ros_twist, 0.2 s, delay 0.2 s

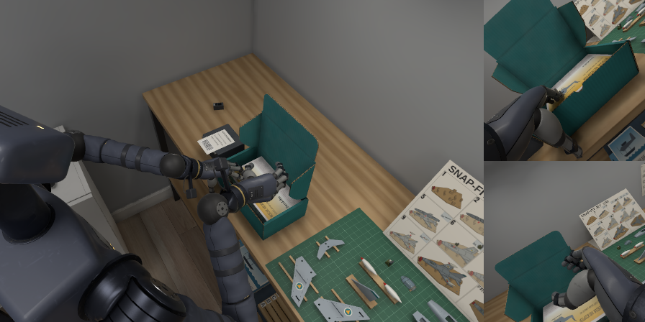R 544 -129 1085, 78 46 -42, 54 -84 7, 57, tips 15 11 124, 21 83 125, 4 83 125, -13 83 121, -28 94 107. L 546 12 880, 25 -15 -96, -81 50 -29, 96, tips 15 13 123, 21 -106 124, 4 -106 125, -13 -107 122, -28 -103 103. Base. Camera 26 -460 1837, 51 40 -76, 61 -79 -1

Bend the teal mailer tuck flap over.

right_twist: {linear: {x: 0.080, y: -0.008, z: 0.095}, angular: {x: -0.94, y: 0.03, z: 0.23}}
right_gripper: {position: 0.048}
right_thumb: {thumb_x: 0.003, thumb_y: 0.014, thumb_z: 0.000}
right_index: {index_x: 0.000, index_y: -0.011, index_z: -0.001}
right_middle: {middle_x: 0.000, middle_y: -0.025, middle_z: 0.000}
right_ring: {ring_x: 0.000, ring_y: 0.000, ring_z: 0.000}
right_little: {little_x: 0.002, little_y: 0.009, little_z: 0.001}
left_twist: {linear: {x: 0.000, y: 0.000, z: 0.000}, angular: {x: 0.00, y: 0.00, z: 0.00}}
left_gripper: {position: 0.089}
left_thumb: {thumb_x: 0.000, thumb_y: 0.000, thumb_z: 0.000}
left_index: {index_x: 0.000, index_y: 0.000, index_z: 0.000}
left_middle: {middle_x: 0.000, middle_y: 0.000, middle_z: 0.000}
left_ring: {ring_x: 0.000, ring_y: 0.000, ring_z: 0.000}
left_little: {little_x: 0.000, little_y: 0.000, little_z: 0.000}
cmd_vel: {linear: {x: 0.000, y: 0.000}, angular: {z: 0.00}}
